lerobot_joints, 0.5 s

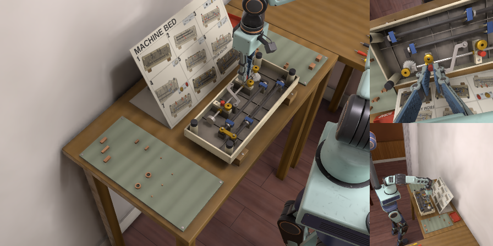R joints 90 54 69 115 -62 59 24, 370 -275 115, 0 0 -100, 25 97 0, 11. Torso joints 442. Base. Camera 160 663 1093, 25 -56 -79, -92 -40 -1
{"j1.pos": 90.4, "j2.pos": 54.0, "j3.pos": 69.1, "j4.pos": 115.3, "j5.pos": -61.8, "j6.pos": 59.0, "j7.pos": 24.5, "grip.pos": 8, "t1.pos": 441.5, "forward.pos": 0.0, "left.pos": 0.0, "turn_left.pos": 0.0}

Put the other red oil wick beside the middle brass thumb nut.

{"j1.pos": 89.9, "j2.pos": 54.4, "j3.pos": 68.3, "j4.pos": 115.3, "j5.pos": -62.4, "j6.pos": 58.4, "j7.pos": 24.9, "grip.pos": 0, "t1.pos": 441.5, "forward.pos": -0.2, "left.pos": -0.2, "turn_left.pos": 0.0}
